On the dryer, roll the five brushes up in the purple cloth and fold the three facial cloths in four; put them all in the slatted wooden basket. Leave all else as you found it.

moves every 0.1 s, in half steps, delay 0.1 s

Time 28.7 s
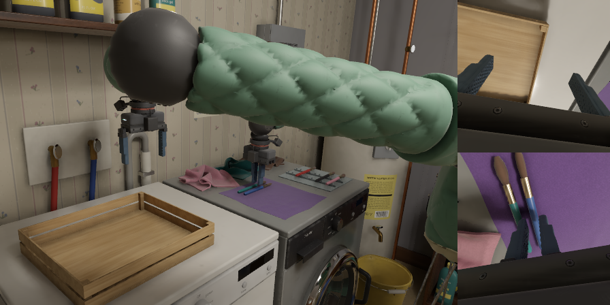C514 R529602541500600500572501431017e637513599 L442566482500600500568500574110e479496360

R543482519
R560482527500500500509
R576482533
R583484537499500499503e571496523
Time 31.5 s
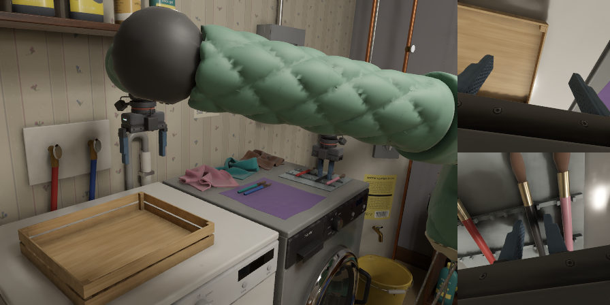C514 R598606572500600500573500432029e715515609 L442566482500600500568500574110e478496360

hold
hold
R501498499
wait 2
R501498499500498500497
R500496497
R500496497499498499497
R501498499499500499497
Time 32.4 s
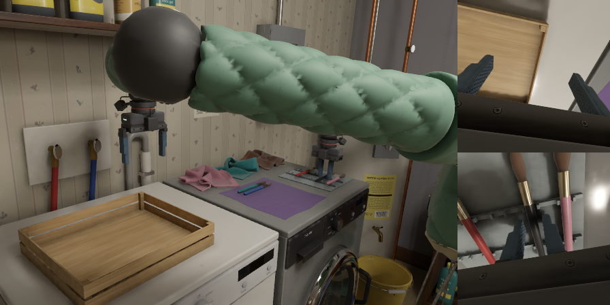C514 R598606572500600500574500433024e714515609 L442566482500600500568500574110e478496360

R503498500500500500497
R503498500501500501497
R501496499500500500497
R501498499500500500497
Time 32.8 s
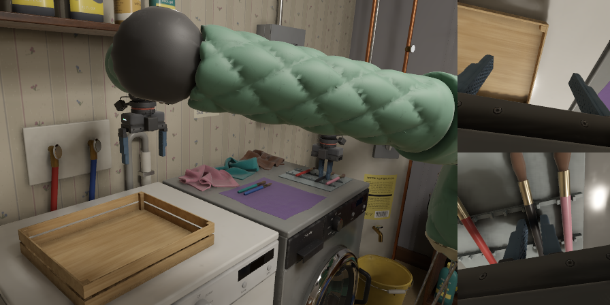C514 R598606572500600500574500433018e714515609 L442566482500600500568500574110e478496360

R501498499500500500497
R503498500500500500497
R501498499500500500497
R501498499500500500497
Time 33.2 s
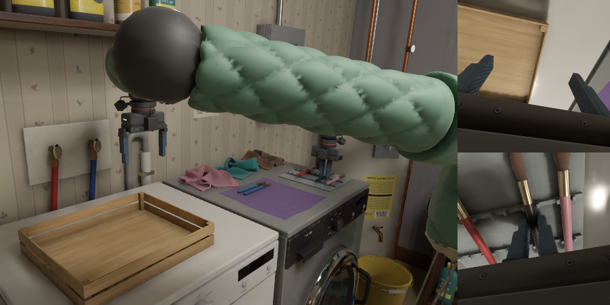C514 R598606572500600500574500433012e714515609 L442566482500600500568500574110e478496360

R501498499500500500497
hold
R503494500
R503484500500500500497
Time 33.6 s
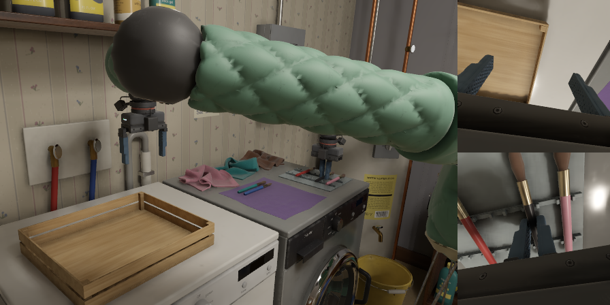C514 R598606572500600500574499433011e714515609 L442566482500600500568500574110e478496360

R501472499
R500468497
R500470497501500501500
R501474499
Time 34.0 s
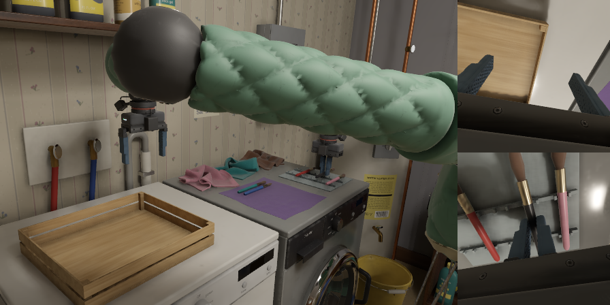C514 R598601572500600500574500433011e715514609 L442566482500600500568500574110e478496360

R498478496
R487482490e466488504
R471486481
R448488470500502500500
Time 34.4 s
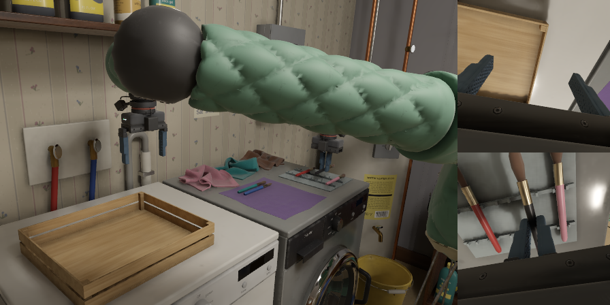C514 R595597570500600500574500433011e711511609 L442566482500600500568500574110e478495360

R430492461
R412490450e376492506
R404492445e364492501
R405494446e371496497
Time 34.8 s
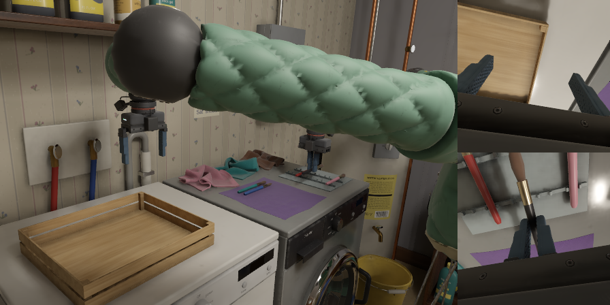C514 R578596561500600500573500432011e690509610 L442566482500600500568500574110e478496360

R409496450e377500491
R412498450
R414502449
R406506448500502500500
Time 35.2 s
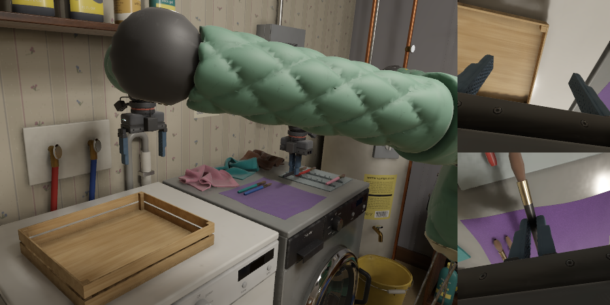C514 R559597550500600500573500432011e667509608 L442566482500600500568500574110e478496360

R402510446
R409512450e389512469
R418514453500500503500
R438514464
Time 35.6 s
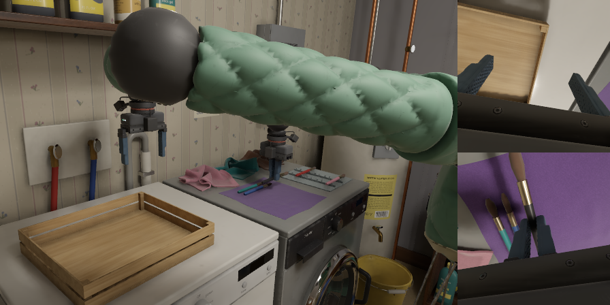C514 R540600540501600500573499431011e645511602 L442566482500600500568500574110e478496360

R460516476
R481516488
R493518493
R500518497
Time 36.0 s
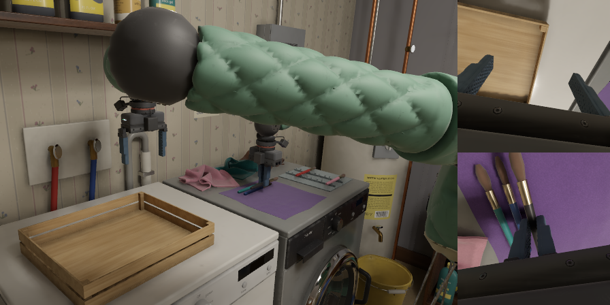C514 R533604536500600500573500431011e638514600 L442566482500600500568500574110e478496360

R500518497
R500516497
R501512499
R503510500
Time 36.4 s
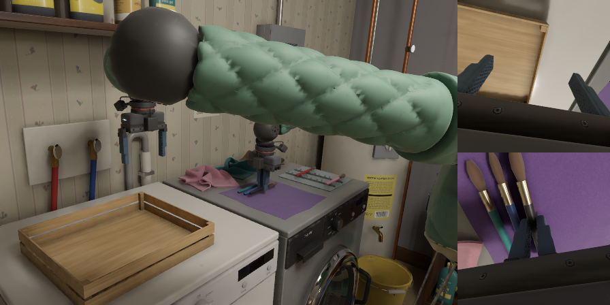C514 R533607536500600500573500431011e637516599 L442566482500600500568500574110e478496360

R503508500
R503504500
R503500500
hold
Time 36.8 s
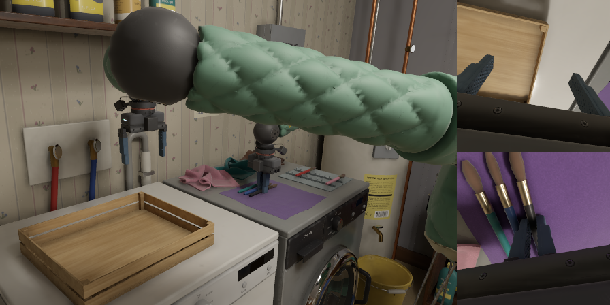C514 R533609536500600500573500431011e636517599 L442566482500600500568500574110e478496360

R503498500
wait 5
R504496501
hold
hold
hold
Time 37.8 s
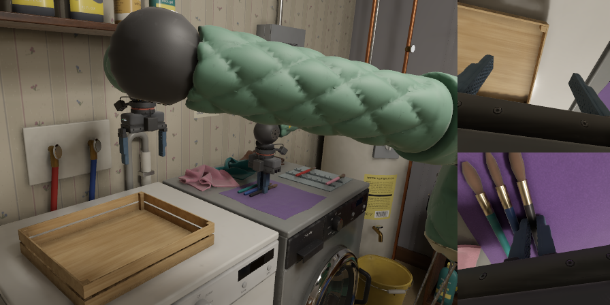C514 R533609536500600500573500431011e637517599 L442566482500600500568500574110e478496360

R503498500500500500506
hold
hold
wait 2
R503486500
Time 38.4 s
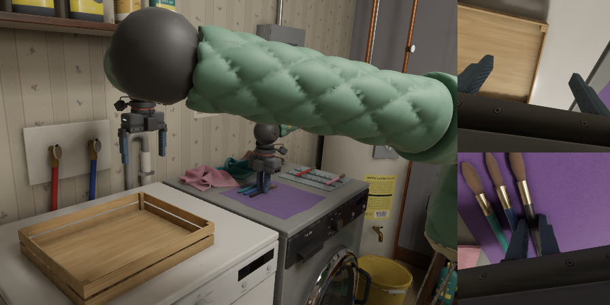C514 R533609536500600500573500431017e637517599 L442566482500600500568500574110e478496360

R503476500
R503470500
R504472501
R504474501
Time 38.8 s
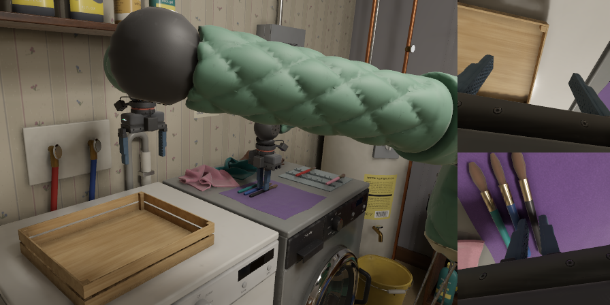C514 R533604536500600500573500431017e638515600 L442566482500600500568500574110e478496360

R506476503499500501503
R513478512e510492504
R528478526500500500507
R545478543
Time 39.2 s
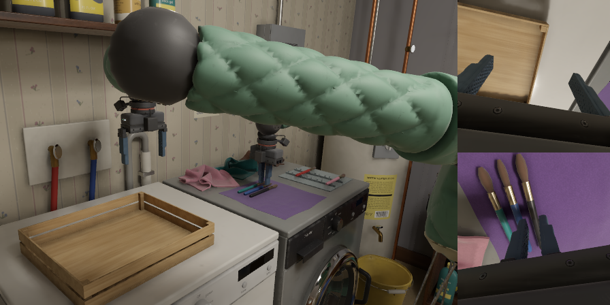C514 R536600539500600500573500431024e641512601 L442566482500600500568500574110e478496360

R561480558500500500504
R571482570
R577484576e586494523
R577488576
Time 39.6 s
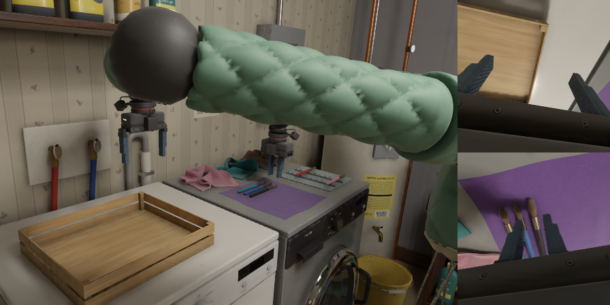C514 R549597552499600500573500431028e659510607 L442566482500600500568500574110e478496360

R573490574
R571496570
R573498571500500500503
R574502573e581508508
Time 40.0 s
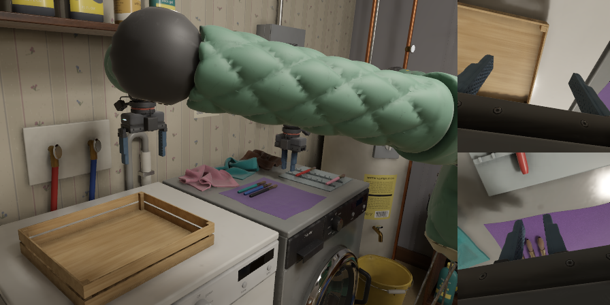C514 R563596567499600500573500431028e680510610 L442566482500600500568500574110e478496360

R574504573500498500500e581506505
R571506570e571506501
R566508565
R548508548
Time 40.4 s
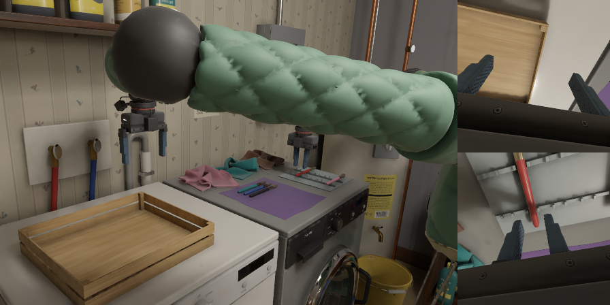C514 R577598581499600499573500432031e697511610 L442566482500600500568500574110e478496360

R536510534
R519512518
R509514508
R504518501
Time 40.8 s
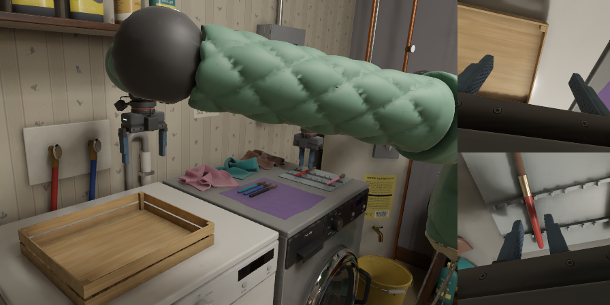C514 R582601586499600500573500432031e703513610 L442566482500600500568500574110e478496360

R504520501
R504524501
R503522500
R501514499
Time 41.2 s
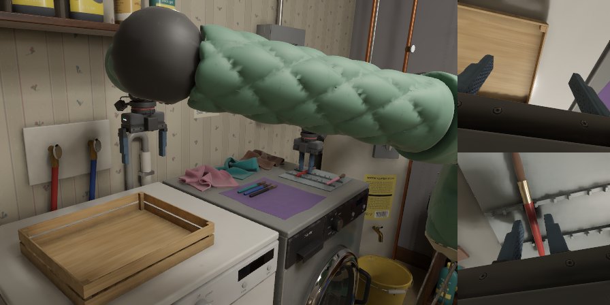C514 R583606587500600500573500432031e703515610 L442566482500600500568500574110e478496360

R501504499
hold
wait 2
R501496499501500499497
hold
